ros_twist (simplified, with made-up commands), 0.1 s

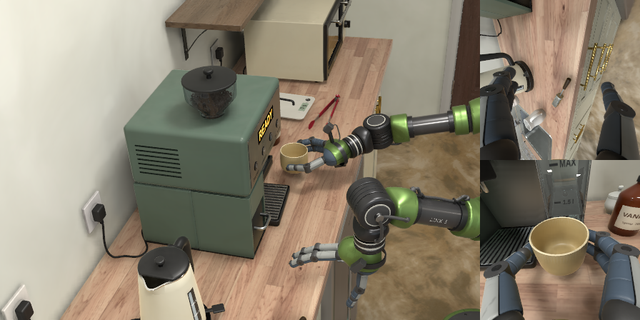R 667 -63 70, 96 10 -26, 10 -99 0, 68, tips 0 -43 145, 12 42 146, -12 43 147. L 475 399 101, 63 0 -78, -78 0 -63, 126, tips 0 75 145, 12 -74 147, -12 -74 147. Camera 250 1361 1077, 31 -77 -56, -94 -33 -7

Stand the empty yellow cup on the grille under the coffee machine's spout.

right_twist: {linear: {x: 0.013, y: 0.172, z: -0.012}, angular: {x: 0.00, y: 0.00, z: 0.11}}
right_gripper: {position: 0.053}
right_thumb: {thumb_x: 0.000, thumb_y: 0.000, thumb_z: 0.000}
right_index: {index_x: 0.000, index_y: 0.000, index_z: 0.000}
right_middle: {middle_x: 0.000, middle_y: 0.000, middle_z: 0.000}
left_twist: {linear: {x: 0.000, y: 0.000, z: 0.000}, angular: {x: 0.00, y: 0.00, z: 0.00}}
left_gripper: {position: 0.126}
left_thumb: {thumb_x: 0.000, thumb_y: 0.000, thumb_z: 0.000}
left_index: {index_x: 0.000, index_y: 0.000, index_z: 0.000}
left_middle: {middle_x: 0.000, middle_y: 0.000, middle_z: 0.000}
